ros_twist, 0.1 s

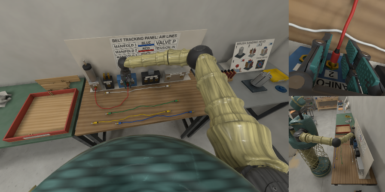R 784 111 68, 1 0 -100, -11 99 0, 30. Base. Head -3 53. Camera 124 -4 775, 60 -3 -80, -5 -100 0

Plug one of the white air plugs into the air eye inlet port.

twist: {linear: {x: -0.069, y: -0.009, z: 0.065}, angular: {x: -0.08, y: 0.00, z: 0.18}}
gripper: {position: 0.030}
cmd_vel: {linear: {x: 0.000, y: 0.000}, angular: {z: 0.00}}
head: {pan: 0.00, tilt: 0.00}
